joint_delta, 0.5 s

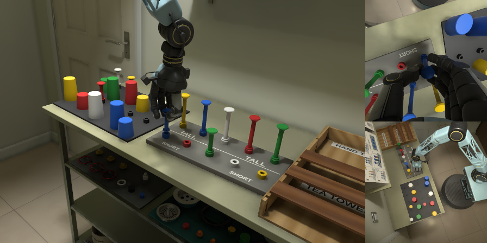R joints 44 41 20 107 -10 35 -97, 634 -273 112, 4 12 -99, 22 97 12, 10, tips 0 -16 175, 30 11 177, 0 17 178, -30 13 177. Torso joints 610. Camera -3 -940 540, 66 61 -44, 70 -71 6

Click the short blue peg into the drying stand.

R516517510495506496484490t500515494i500493498m500484494r500492498
